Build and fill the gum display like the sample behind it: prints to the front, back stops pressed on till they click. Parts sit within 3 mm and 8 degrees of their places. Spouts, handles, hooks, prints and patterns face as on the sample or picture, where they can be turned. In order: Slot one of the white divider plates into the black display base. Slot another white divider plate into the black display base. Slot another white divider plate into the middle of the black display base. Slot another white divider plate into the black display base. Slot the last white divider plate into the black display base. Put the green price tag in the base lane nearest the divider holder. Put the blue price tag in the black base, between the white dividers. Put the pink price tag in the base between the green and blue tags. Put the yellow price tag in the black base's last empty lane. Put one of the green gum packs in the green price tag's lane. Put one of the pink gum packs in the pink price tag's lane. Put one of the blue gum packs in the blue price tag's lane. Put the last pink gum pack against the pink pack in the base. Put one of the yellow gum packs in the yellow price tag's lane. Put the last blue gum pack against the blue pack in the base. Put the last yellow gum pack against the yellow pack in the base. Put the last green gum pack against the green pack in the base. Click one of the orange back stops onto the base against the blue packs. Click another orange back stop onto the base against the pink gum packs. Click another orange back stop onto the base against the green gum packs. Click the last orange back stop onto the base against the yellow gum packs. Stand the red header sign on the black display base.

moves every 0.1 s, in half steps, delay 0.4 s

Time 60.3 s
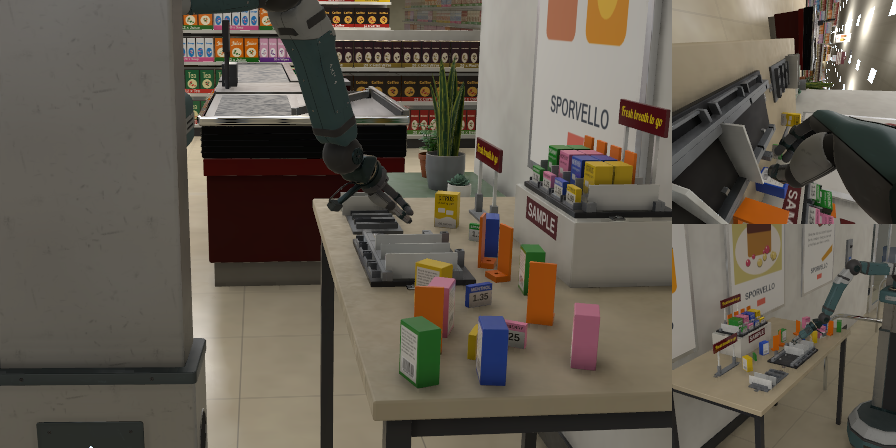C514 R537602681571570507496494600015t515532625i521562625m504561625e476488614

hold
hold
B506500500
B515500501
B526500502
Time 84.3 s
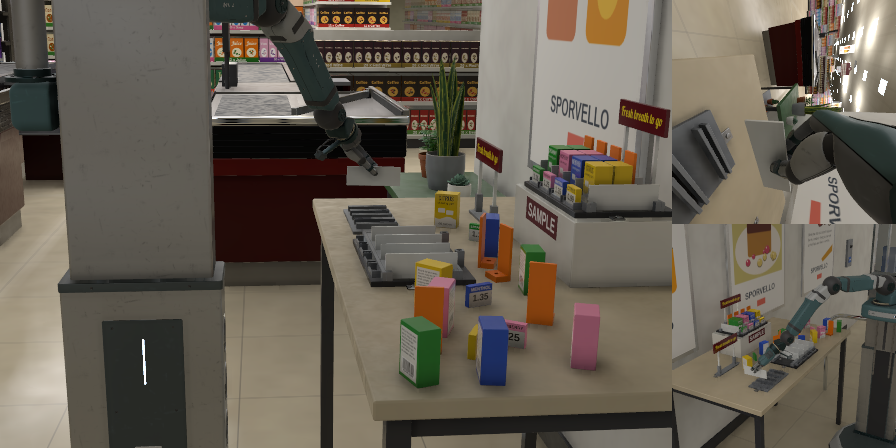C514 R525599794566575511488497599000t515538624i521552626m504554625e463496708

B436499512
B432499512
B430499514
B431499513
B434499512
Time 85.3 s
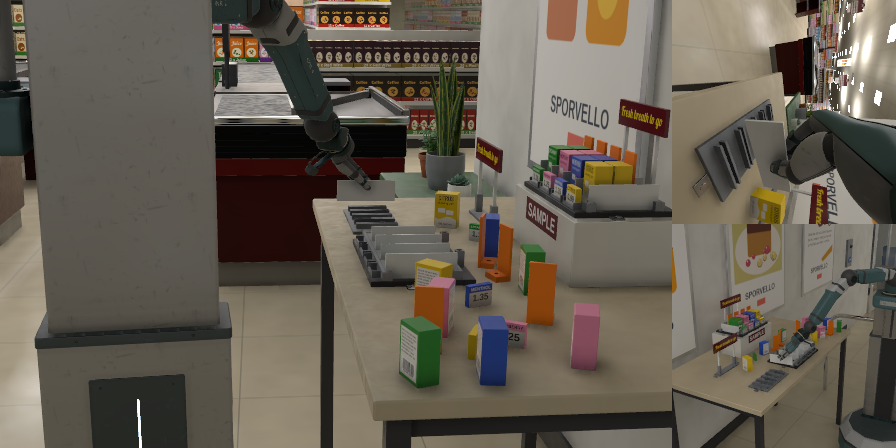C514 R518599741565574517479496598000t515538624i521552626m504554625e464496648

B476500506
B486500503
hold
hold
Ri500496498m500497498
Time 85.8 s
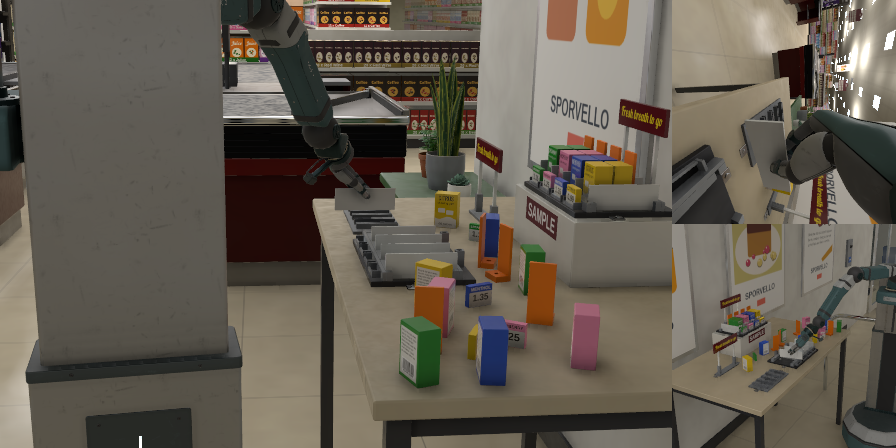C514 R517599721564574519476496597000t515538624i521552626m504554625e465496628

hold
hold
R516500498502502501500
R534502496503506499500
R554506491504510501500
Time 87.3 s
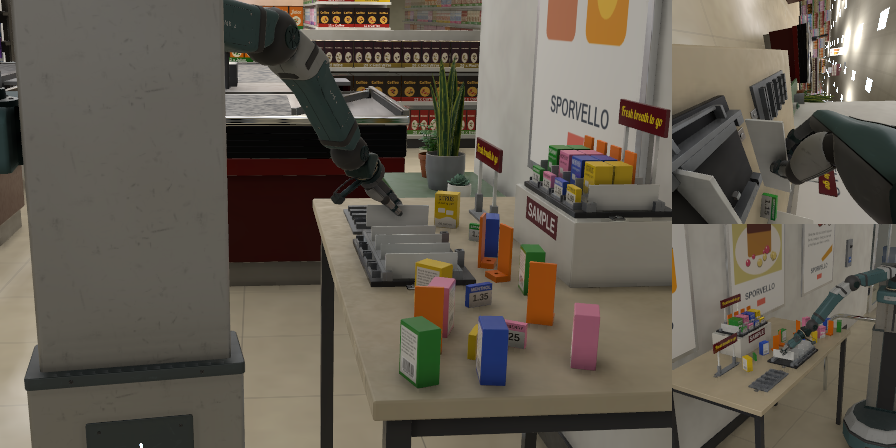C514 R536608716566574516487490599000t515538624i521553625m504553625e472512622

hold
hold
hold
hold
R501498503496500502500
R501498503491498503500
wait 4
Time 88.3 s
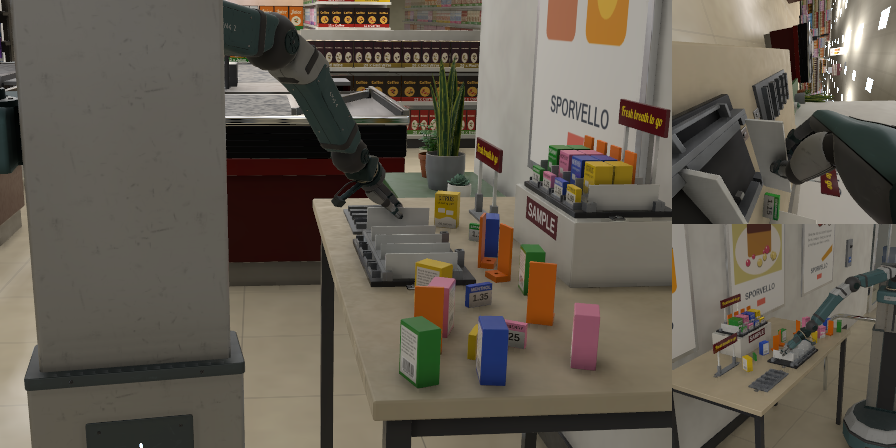C514 R536608716565575514487492599000t515538624i521553625m504553625e472513622

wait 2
R502504501499500502500
R502510501
R500516500
R500520500
R498524499
R500522500
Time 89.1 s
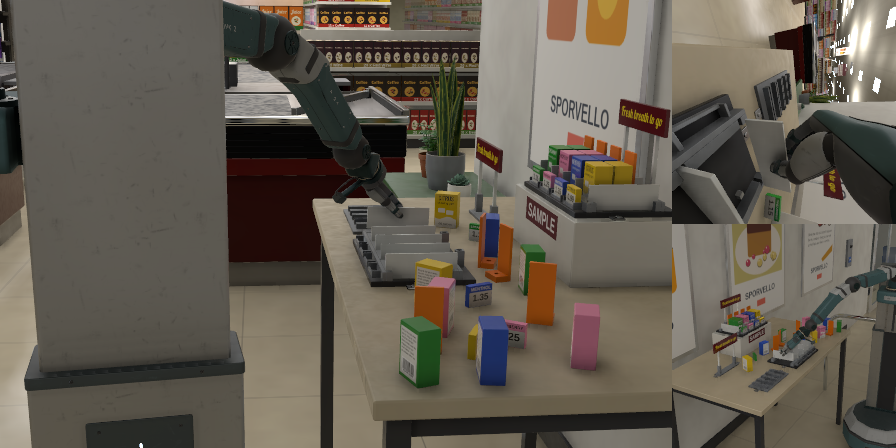C514 R536609716564576512487495599000t515538624i521553625m504553625e472514622

R500514500
hold
hold
hold
hold
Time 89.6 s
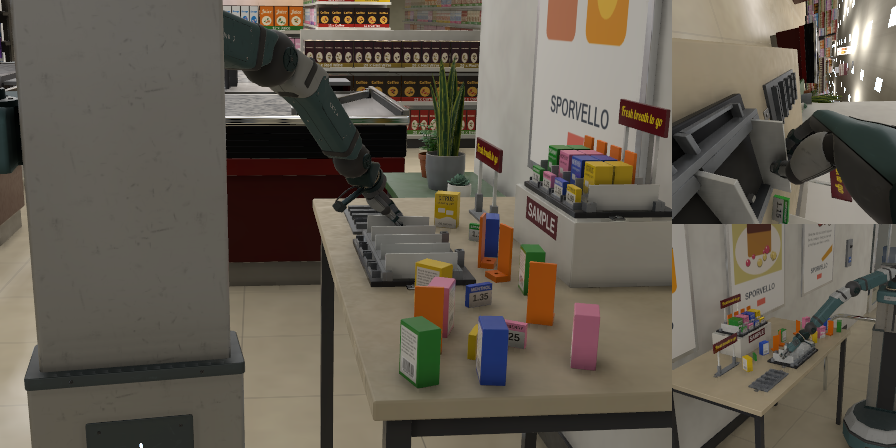C514 R536614716564576512487495599000t515538624i521553625m504553625e472521621

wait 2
Rt500503500i500498500m500499500
Rt501500500i500499500m500499500
Rt500498500i500502500m500502500
Rt500496500i500504500m500504500
Rt500495500i500508500m500508500
Ri500507500
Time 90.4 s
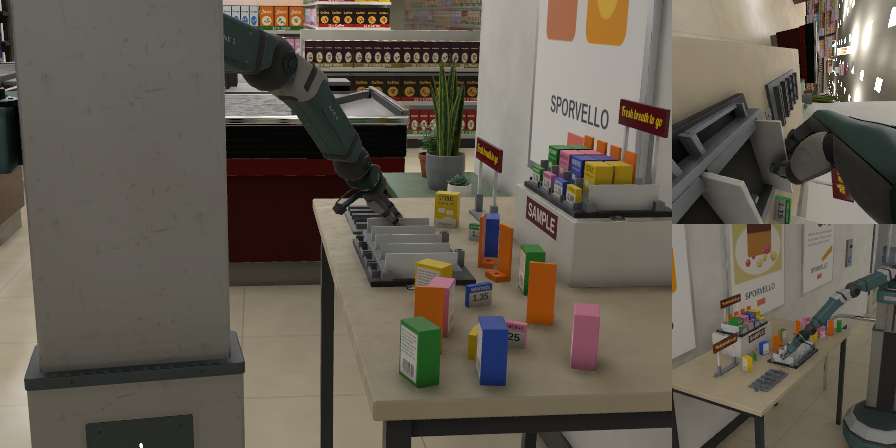C514 R536614716564576512487495599001t515537624i522553626m504553625e472521621

Rt500498500
hold
R500490500
R500472500
R502450497501502503500
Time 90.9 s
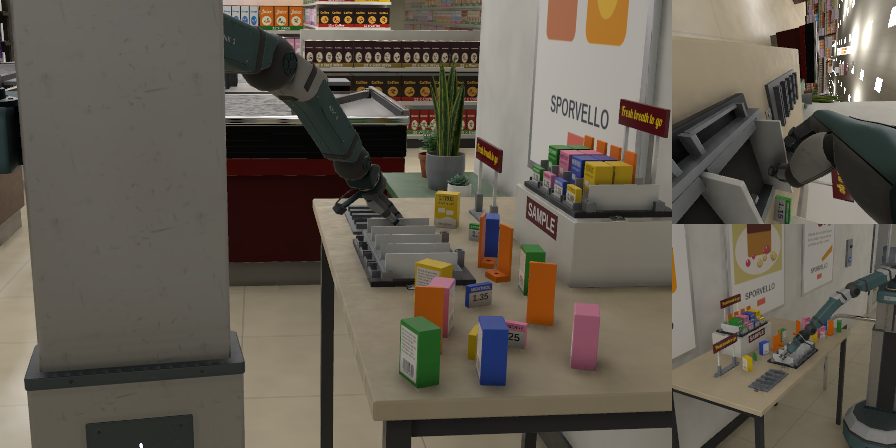C514 R536614716564576512487495599014t515532624i521560626m504561625e472521621

R507428490501506506500
R518428473498512513500
R531446453498524525500
R535468447500528529500
R530484455501524524500
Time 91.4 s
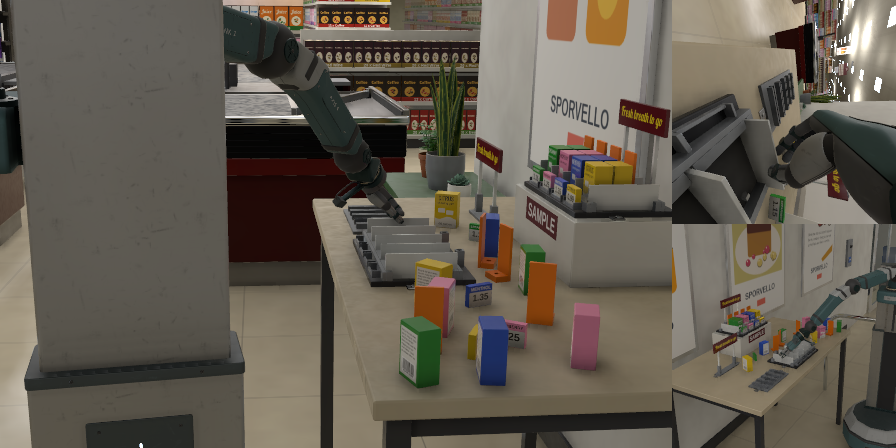C514 R536605715563577512489494599015t515532624i521562626m504562625e473509623

R520496470499516516500
hold
hold
hold
hold
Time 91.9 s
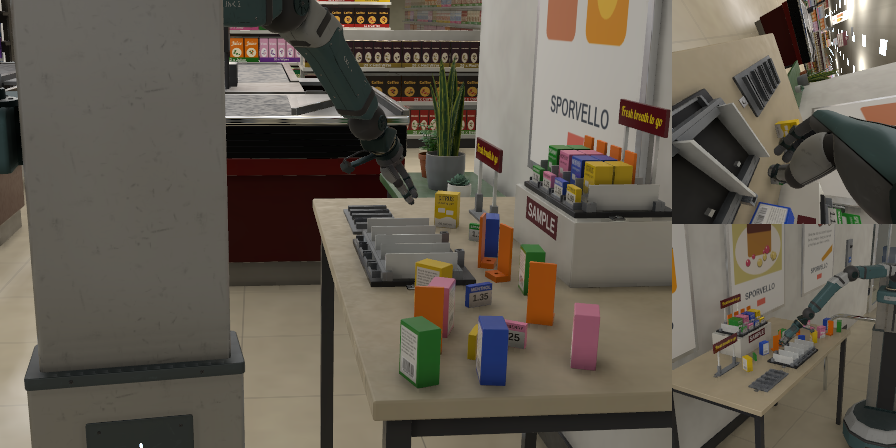C514 R543597704547588500510494599015t515532624i521562626m504562625e478496619

B503500498
B511500493
B523500486
B536499478
R501502503 B547499472
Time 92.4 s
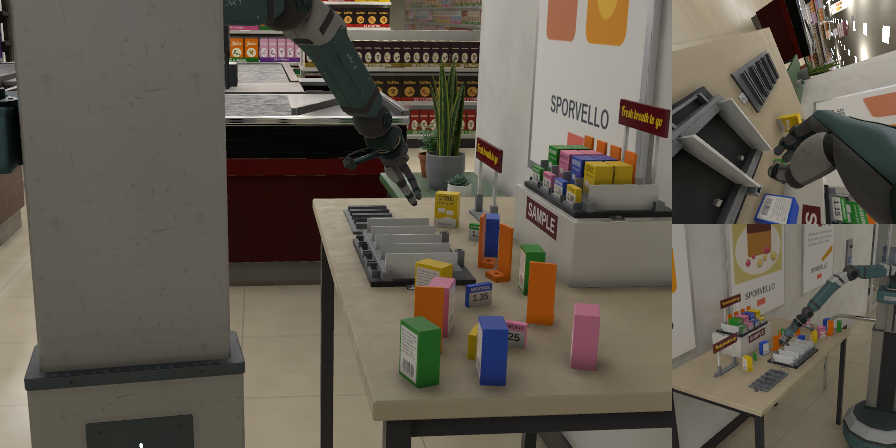C514 R543597704547588500510495599015t515532624i521562626m504562625e478496619

B555498467
B561498464
R502502501 B564498462
B566498462
B565497461
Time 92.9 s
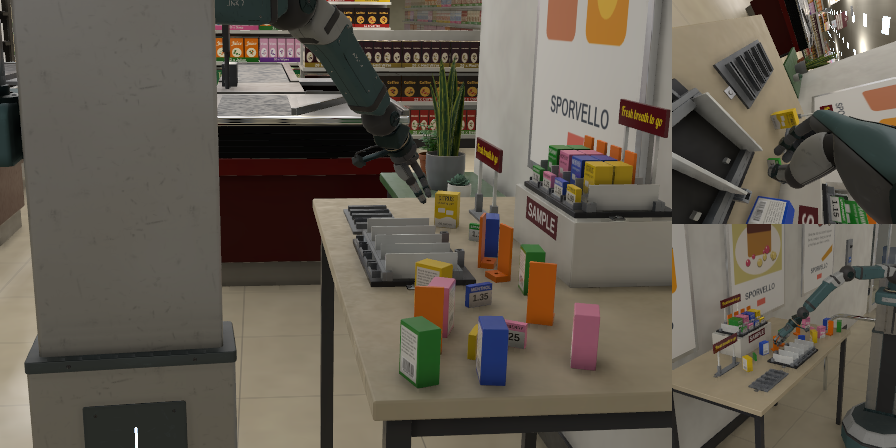C514 R553597713547588496519495598015t515532624i521562626m504562625e481495635

B562498463
B555498468
B547499473
R499498497 B536499478
B525499486
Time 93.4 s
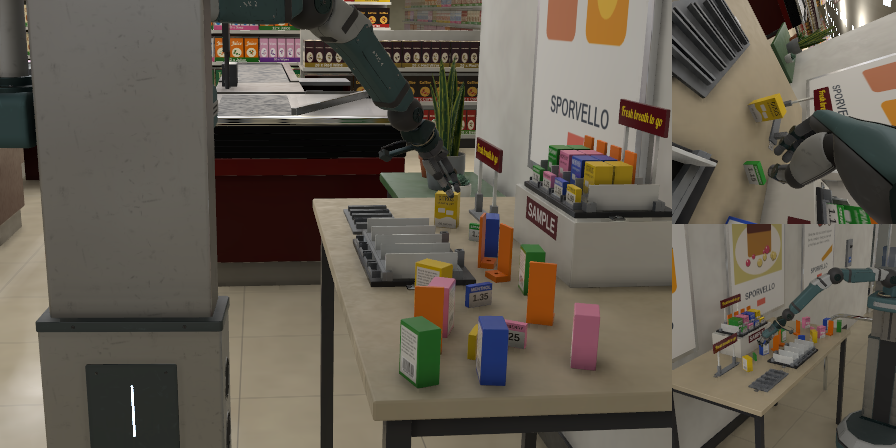C514 R571597726546588490531495595015t515532624i521562626m504562625e490496660

R498498499 B512499493
hold
hold
hold
hold
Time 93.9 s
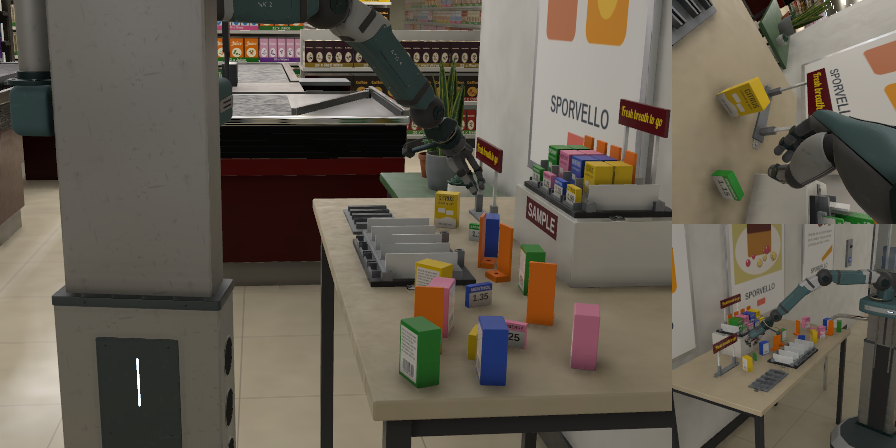C514 R583598735545588486539495592015t515532624i521562626m504562625e496496673

R505504482502510508500t500498500i500502500m500502500 B500500500
R509510461504518515500t500496500i500504500m500504500
R511534455505522518500
R509558461504520515500t500498500
R507560476503512509500
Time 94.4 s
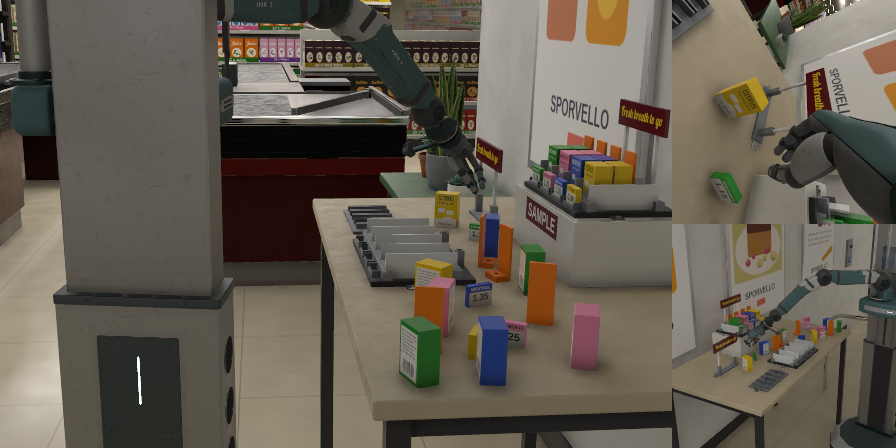C514 R582598735544589486539495592015t515532624i521562626m504562625e496496672

R502546489
R501524496
R501508498500500500500
hold
hold
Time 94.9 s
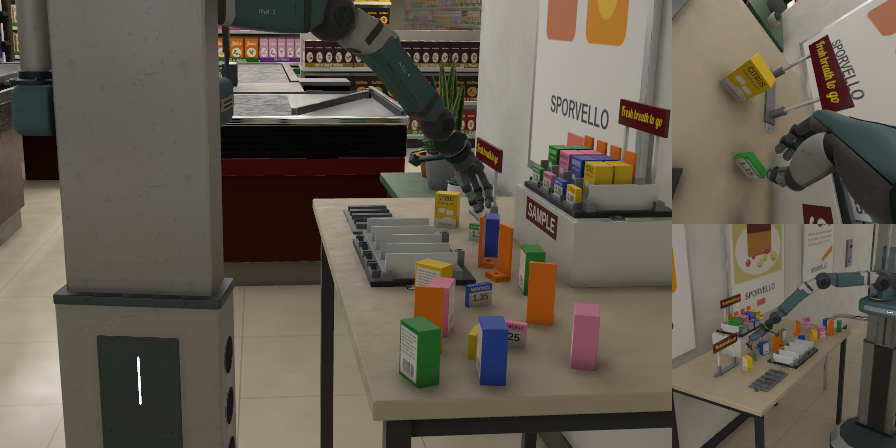C514 R584610725530594484553497584022t515528624i522566626m504565625e498505669

hold
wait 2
R500514500
R500530500
R500536500503502499500
R500530500
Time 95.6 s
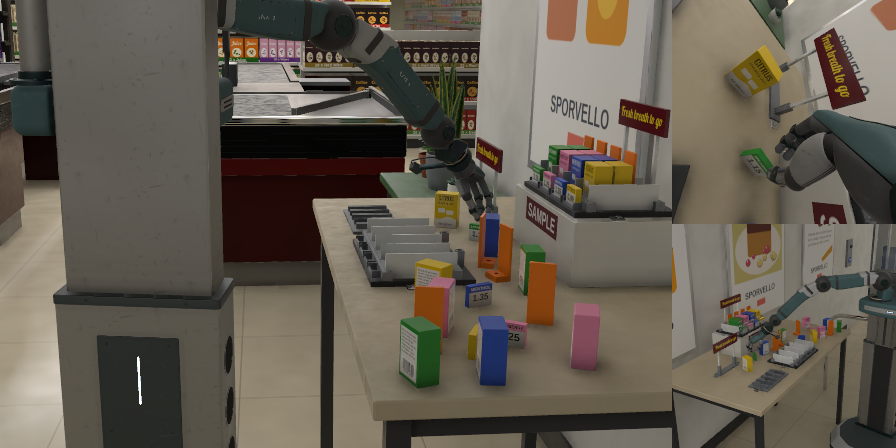C514 R584611725530594484554497584022t515528624i522566626m504565625e498506669

R498518499500500500500
hold
hold
R500500500t500506500i500494500m500496500
hold
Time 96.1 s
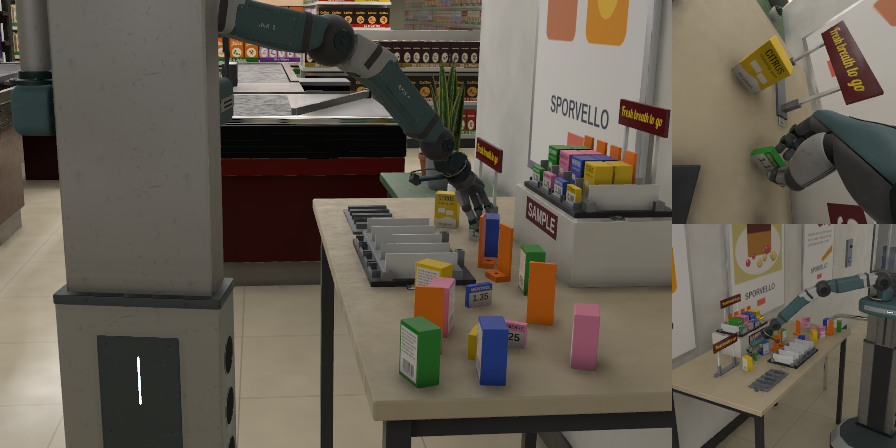C514 R584618725530594484554497584022t515528624i522566626m504565625e498514669

Ri500494500m500496500
Rt500505500i500494500m500496501
Rt500504500i500494500m500496501
Rt500500499i500498499m500495500
Rt500500499
Rt501507498i499495498m501498499
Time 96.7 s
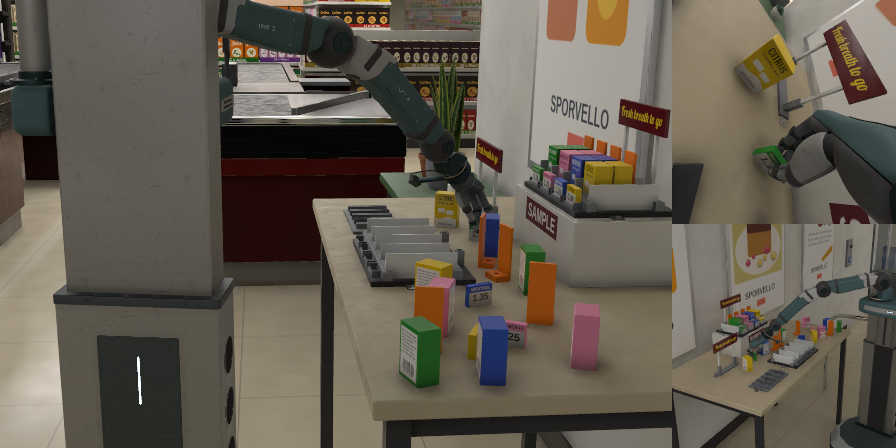C514 R584618725530594484554497584012t515534624i522560626m504561625e498514669

Rt501509498i499494499
hold
R500496500m500499499
R500478500
R500454500
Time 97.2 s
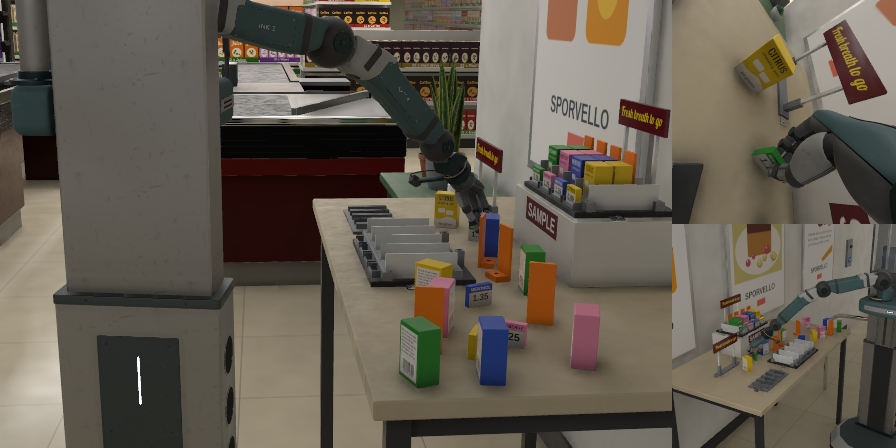C514 R584618725530594484554497584009t515534624i521557625m504558626e498514669

R500426500
R500404500
R501394496
R501400484500502500500
R504424450500508500500
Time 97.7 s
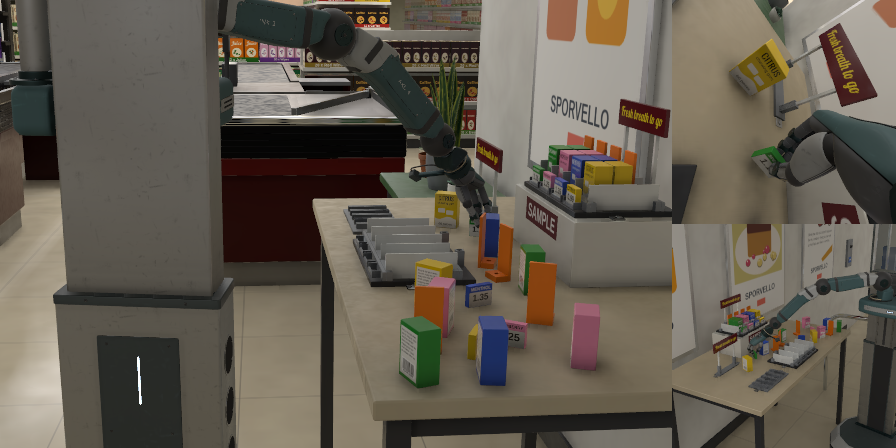C514 R584611725531594484554497584008t515535624i521557626m504559626e498504669

R506450415499512502500
R507470396499514502500
R504480392499516502500
R498488391500516500500
R494490390500516500500
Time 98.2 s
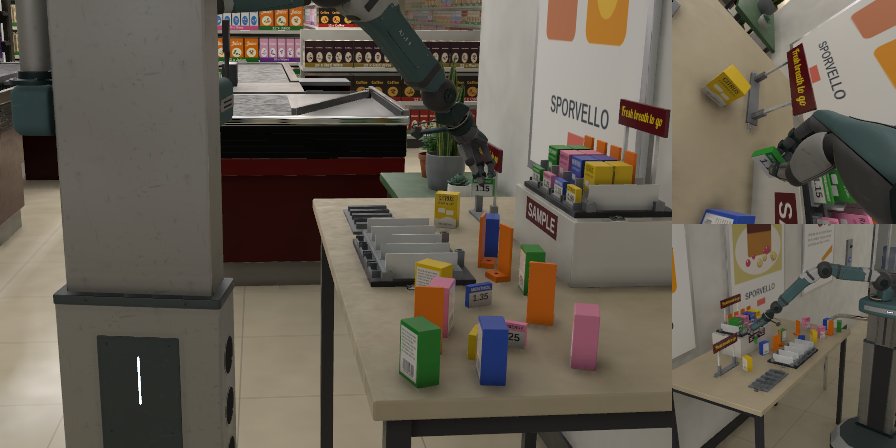C514 R585588718530594483557496582008t515535624i521557626m504559626e498480664

R492492389499516502500
R489494390499516502500
R484498391499516502500
R479500390500516500500
R477502391500516500500
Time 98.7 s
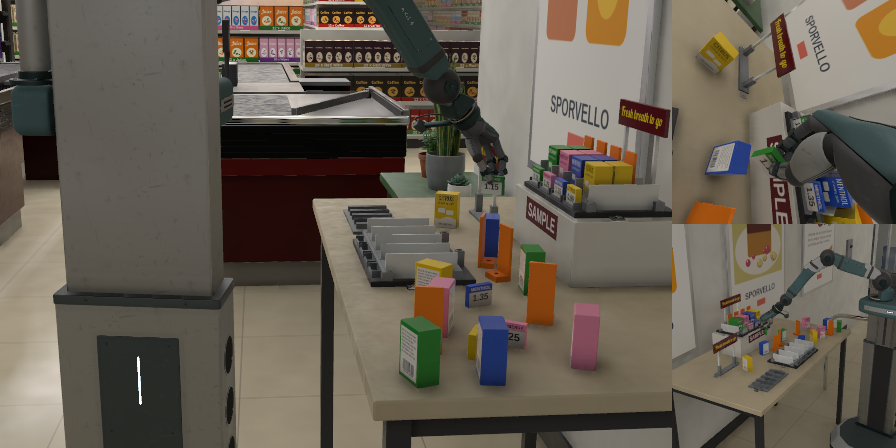C514 R584583687527594479569496572008t515535624i521557626m504559626e499467652

R473502393499516502500
R466506396499516502500
R462508395500518500500
R458512397500518500500
R457516399500518500500
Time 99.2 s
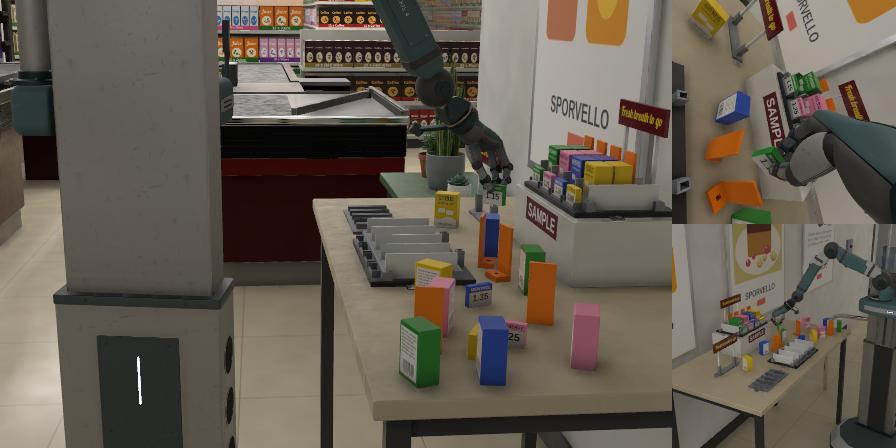C514 R578583659523594475579497561008t515535624i521557626m504559626e499459640

R454528407499516502500
R458536419499514502500
R472540448500510500500
R488538475
R497526491
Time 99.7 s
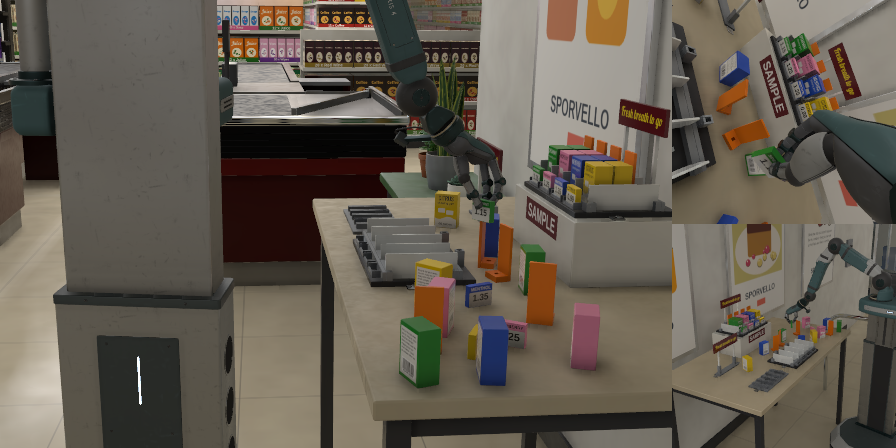C514 R568586635520594472587496549008t515535624i521557626m504559626e499456628

hold
R498500499
R498498499500500500500
B500500501
B500500510
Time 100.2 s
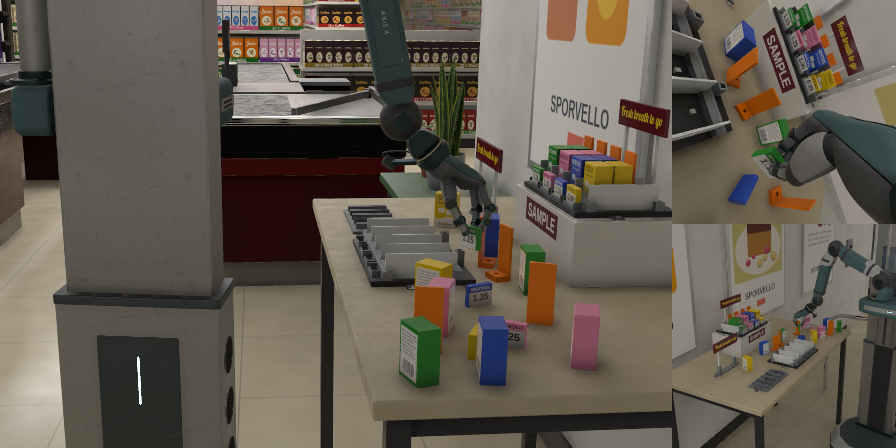C514 R563595626518594471590497543008t515535624i521557626m504559626e502461625

B500500527
R501500503 B500500546
R499500504 B500500557
B500500561
B500500556
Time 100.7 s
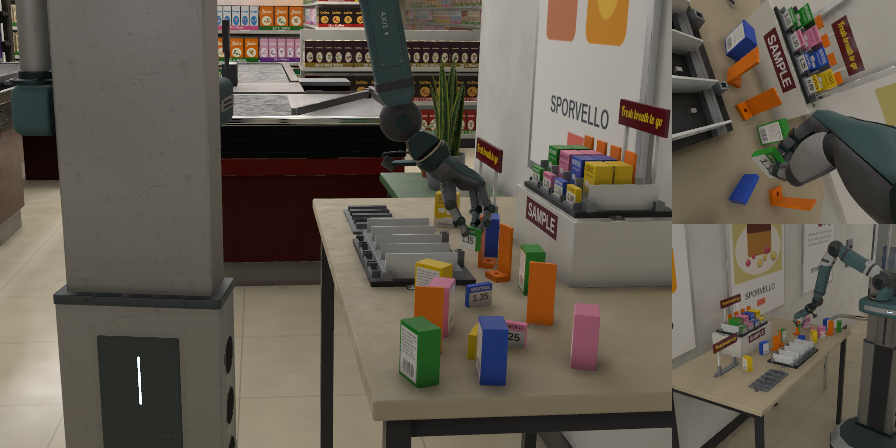C514 R562595628518594471589497545008t515535624i521557626m504559626e501461627

B500500544
B500500526
R501500498 B502500509
B508500498
R500500500 B517500493
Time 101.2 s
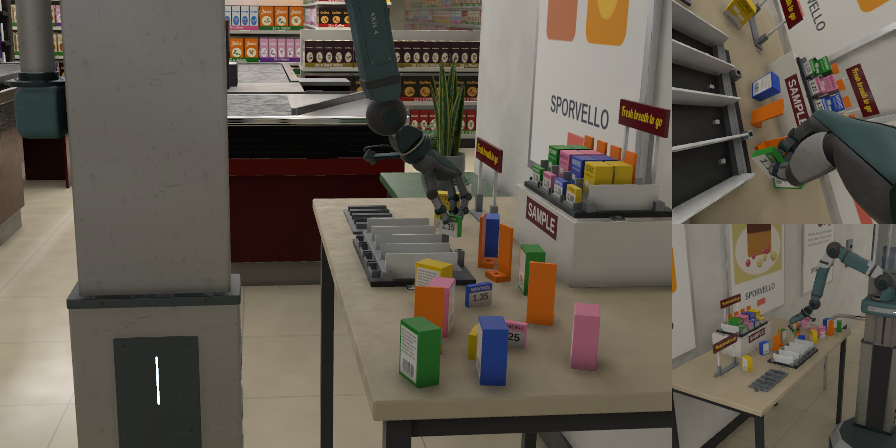C514 R555595656524594475578497562008t515535624i521557626m504559626e496461642

B526500492
B535500491
B543500490
B551499487
B558499485
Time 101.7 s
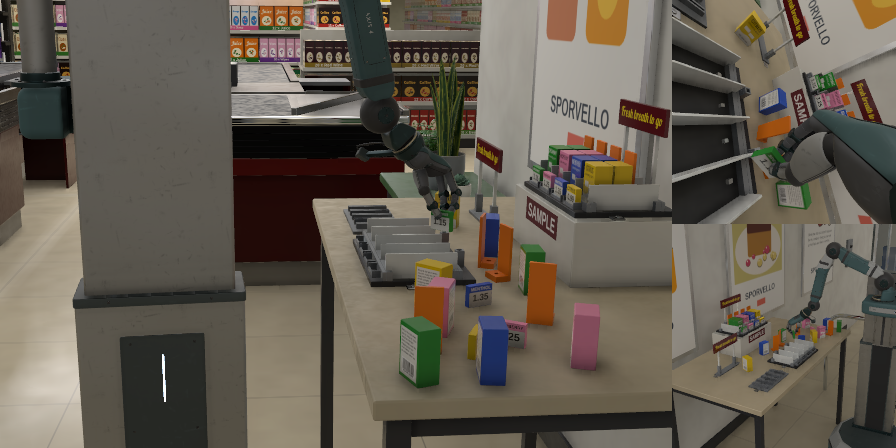C514 R553595662524594476577497564008t515535624i521557626m504559626e495461648

B563499485
B566499485
B569499483
B571499483
B571499483
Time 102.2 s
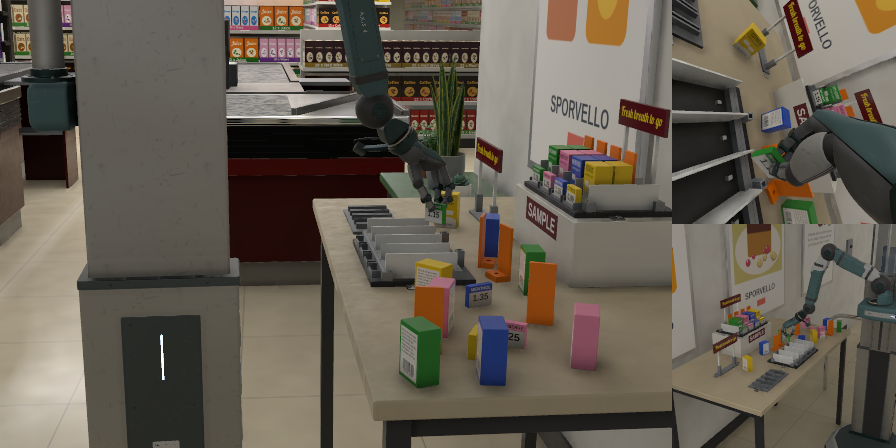C514 R552595682523594475580497560008t515535624i521557626m504559626e493461672

B570499483
B567499484
B564499484
B558499486
B552499488
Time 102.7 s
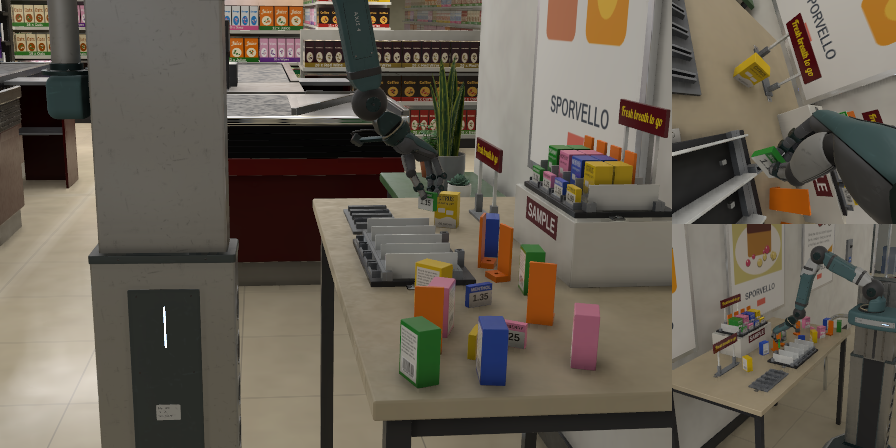C514 R552595711521594473584497555008t515535624i521557626m504559626e492461705

B545499489
B537500491
B529500494
B520500495
B510500496
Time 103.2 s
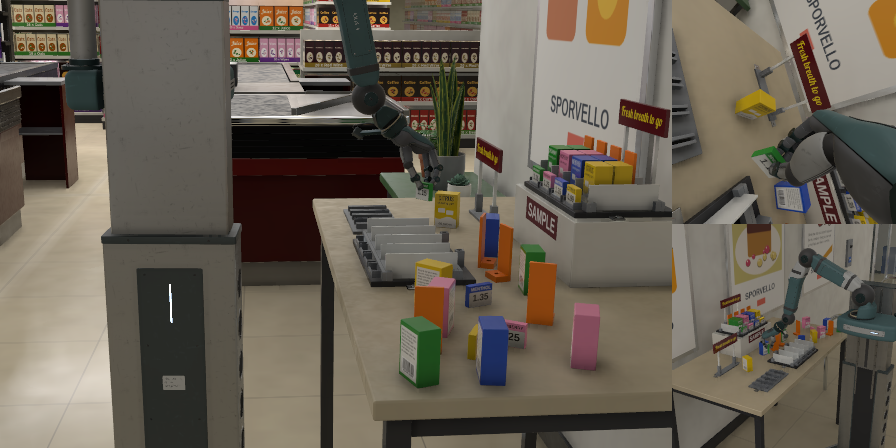C514 R553595737520594472587497550008t515535624i521557626m504559626e492461731

hold
hold
hold
hold
hold
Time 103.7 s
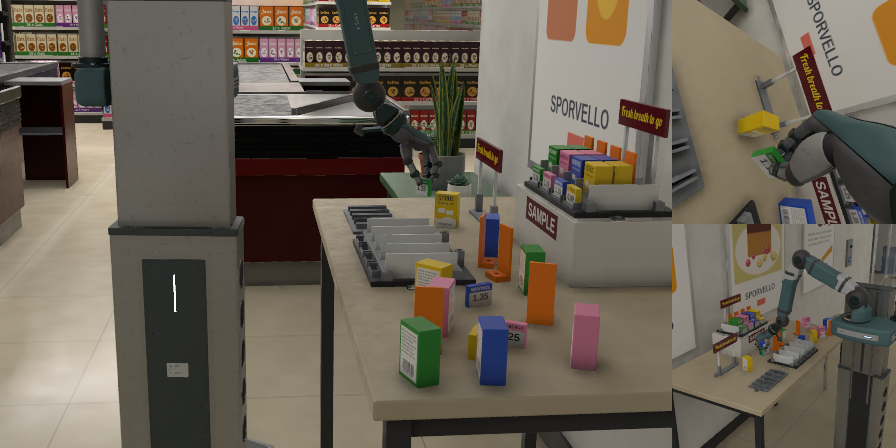C514 R553595744519594472587497549008t515535624i521557626m504559626e493461739

hold
R498498496
R490488486500504500500
R479478470501508498500
R463476444503514499500
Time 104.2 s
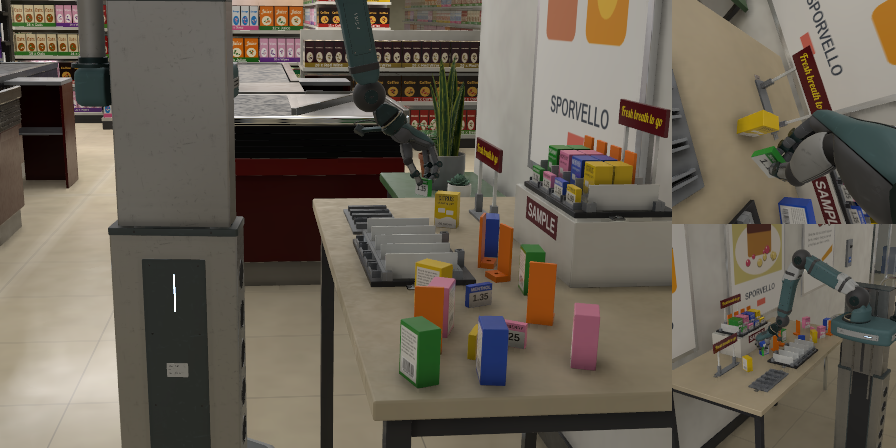C514 R553595744519594472587497549008t515535624i521557626m504559626e493461739

R447480424503520499500
R437488415503524499500
R431496413503524499500
R424504416504526498500
R421510421504526498500
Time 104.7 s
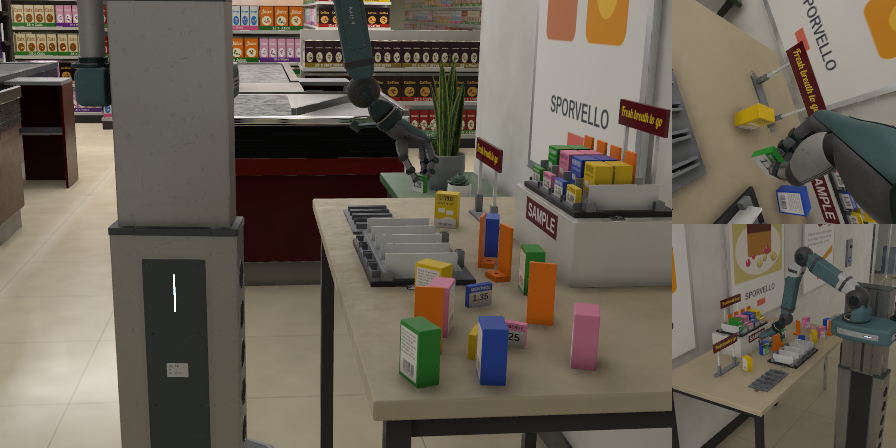C514 R548591735518594472591496542008t515535624i521557626m504559626e490455733

R417520426503526499500
R422534434503524499500
R438558452501518498500
R461574469501512498500
R481570485500506500500
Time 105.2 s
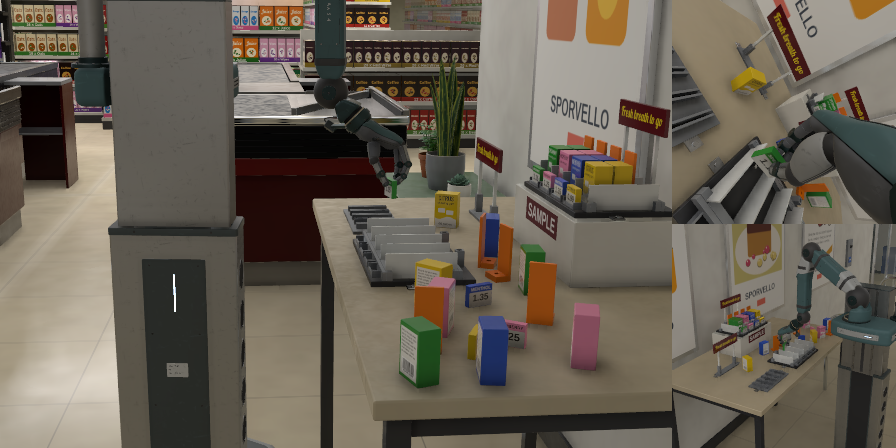C514 R528591715513595472598493520008t515535624i521557626m504559626e488455720

R494552494
R498528499
hold
R500500500
hold
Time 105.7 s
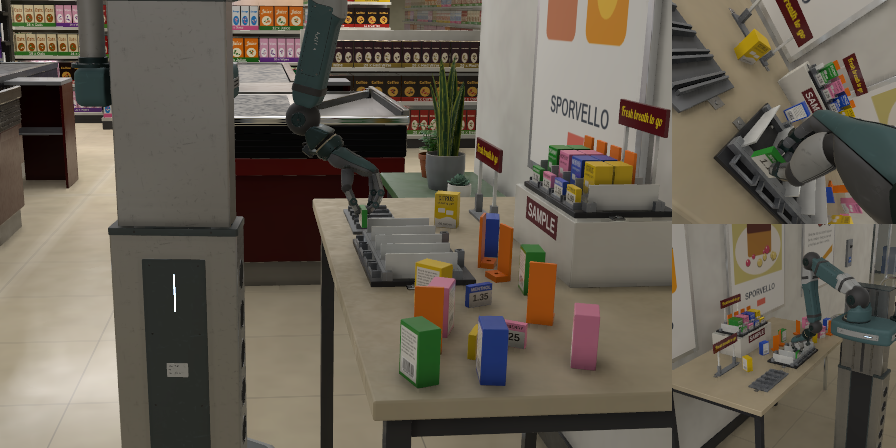C514 R516607706510595472599492508008t515535624i521557626m504559626e495472711

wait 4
R500504500
R500508500
R500514500
R500520500
R498522499
R498522499
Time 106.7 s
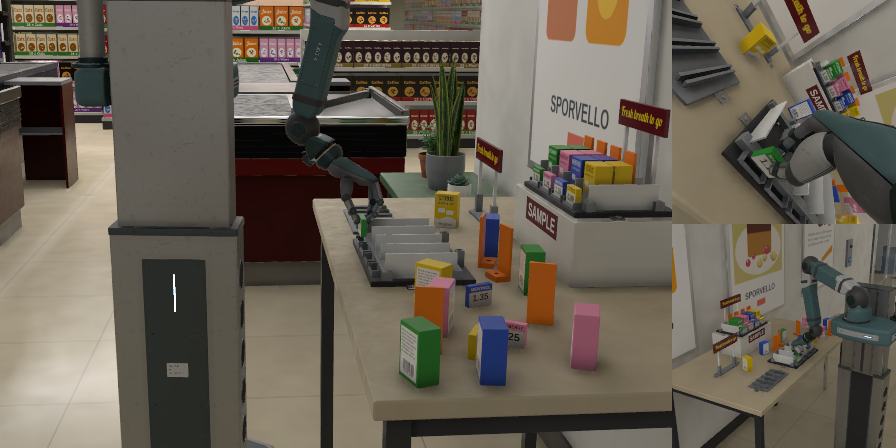C514 R516610706510595472599492508008t515535624i521557626m504559626e496474711

R500512500
hold
hold
R500500500
hold
